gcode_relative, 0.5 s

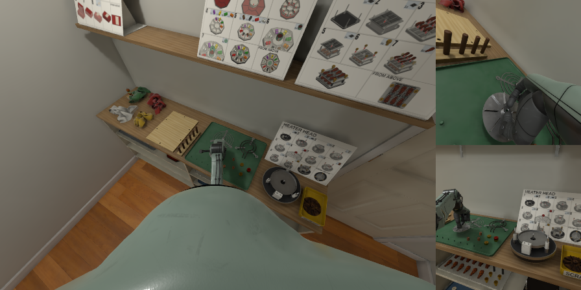R 641 -56 914, 0 0 -100, 97 -25 0, 5, tips 22 38 129, 25 70 131, 8 54 76, -14 52 68. Base. Camera 102 -6 1807, 56 -5 -83, -10 -100 0

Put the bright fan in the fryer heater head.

G91 G1 X-54.5 Y-79.4 Z43.8 A0.1 B-0.1 C-3.8 S0.0
